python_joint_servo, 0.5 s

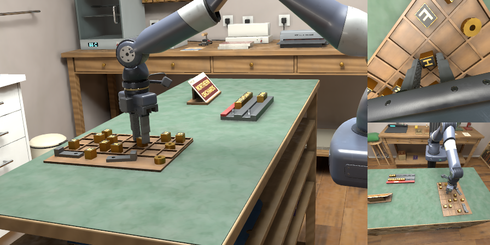R joints -11 64 51 0 66 -56, 653 115 891, -1 0 -100, -92 39 1, 30. Torso joints 541. Base. Camera 13 1096 1243, 45 -86 -26, -89 -45 -6
arm.servo_j([-0.190, 1.111, 0.896, 0.002, 1.143, -0.980])
arm.gripper.move(0.030)
torso.move(0.541)
base.move(0.000, 0.000, 0.000)

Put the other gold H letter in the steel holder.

arm.servo_j([-0.191, 1.092, 0.896, 0.002, 1.163, -0.979])
arm.gripper.move(0.000)
